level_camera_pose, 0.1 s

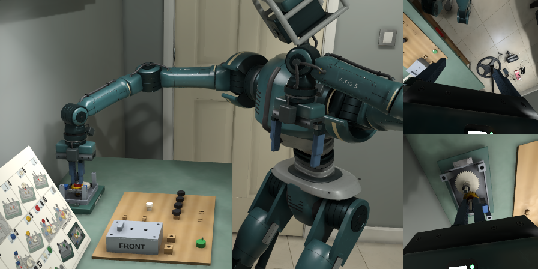R -368 592 1395, -1 100 1, 100 1 -6, 13. L 219 357 1026, 0 100 0, 60 0 -80, 110. Base. Camera 671, 1 30 95, 100 -3 0
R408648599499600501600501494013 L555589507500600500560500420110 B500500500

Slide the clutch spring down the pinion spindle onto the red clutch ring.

R408648599499600502600501494028
